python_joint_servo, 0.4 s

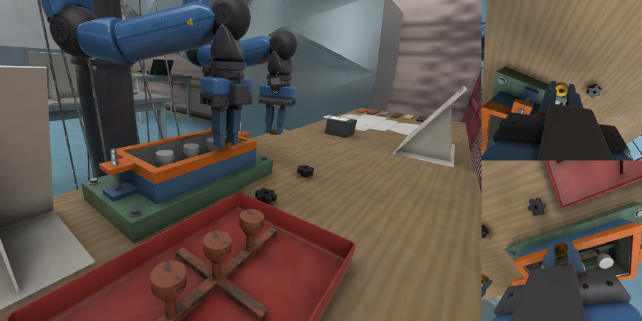R joints -22 7 96 0 -102 36, 447 -65 133, 0 0 -100, -23 -97 0, 23. L joints -5 -1 100 0 -99 105, 432 188 109, 1 0 -100, 98 19 1, 23. Torso joints 816. Base. Camera 754 -464 279, -52 78 -36, 82 57 5
right.servo_j([-0.389, 0.113, 1.676, 0.000, -1.786, 0.624])
right.gripper.move(0.023)
left.servo_j([-0.082, -0.012, 1.749, -0.004, -1.731, 1.841])
left.gripper.move(0.023)
torso.move(0.816)
base.move(0.000, 0.000, 0.000)

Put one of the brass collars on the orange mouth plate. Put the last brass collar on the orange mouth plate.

right.servo_j([-0.211, -0.082, 1.915, -0.004, -1.829, 0.134])
right.gripper.move(0.001)
left.servo_j([-0.302, -0.090, 1.978, 0.001, -1.888, 2.121])
left.gripper.move(0.000)
